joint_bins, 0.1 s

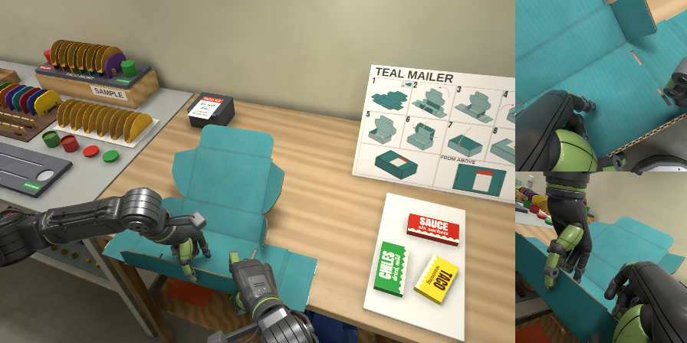R joints 12 54 -37 126 43 -30 25, 410 -102 897, 22 49 -85, 76 46 46, 27, tips 16 17 106, 16 76 107, 6 44 74, -10 40 66, -21 39 59. L joints 57 22 -67 104 51 -93 78, 422 3 876, -39 -20 -90, -91 -4 40, 36, tips 27 -27 124, 16 -113 121, 6 -44 75, -10 -40 67, -21 -39 60. Torso joints 424. Base. Camera 96 -328 1580, 65 31 -69, 36 -93 -7

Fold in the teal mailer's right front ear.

132 134 127 123 145 129 129 73 128 128 128 128 128 128 128 128 128 128 128 128 128 128 128 128 128 128 128 128 128 128 56 128 128 128 128 128 128 128 128 128 128 128 128 128 128 128 128 128 128 128
